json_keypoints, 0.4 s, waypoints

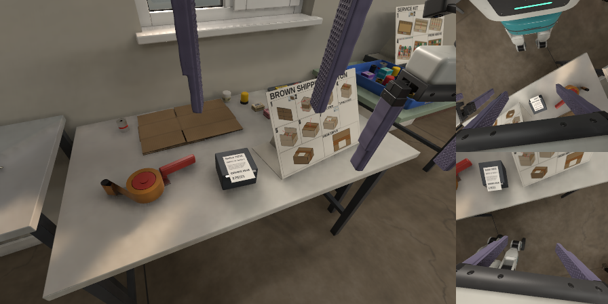R 389 -279 336, 0 0 -100, 0 -100 0, 128. L 370 -35 456, 0 0 -100, 0 100 0, 128. Base. Head 0 43. Camera 152 1 575, 73 0 -68, 0 -100 0
{"right": {"points": [389.1, -279.0, 456.3, 389.3, -205.2, 336.2, 389.4, -353.2, 336.4]}, "left": {"points": [369.8, -34.6, 576.1, 370.1, 39.2, 456.0, 370.1, -108.8, 456.2]}, "base": [0.0, 0.0, 0.000], "head": [-0.001, 0.748]}

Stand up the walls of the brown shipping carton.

{"right": {"points": [389.4, -280.7, 455.5, 389.3, -206.7, 335.5, 389.4, -354.7, 335.6]}, "left": {"points": [370.6, -36.4, 575.3, 370.5, 37.6, 455.3, 370.5, -110.4, 455.3]}, "base": [104.8, -6.1, -0.127]}
